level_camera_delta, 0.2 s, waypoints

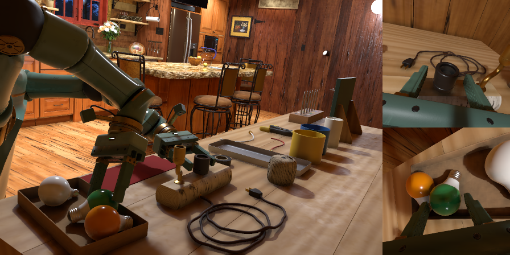R -134 296 620, -12 81 -58, -76 30 57, 64. L 49 274 799, 66 21 -72, -73 -1 -68, 66. Camera 345, 2 23 97, 99 -11 0

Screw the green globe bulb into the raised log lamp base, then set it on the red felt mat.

R498513491500501499501 L508502492500500500500
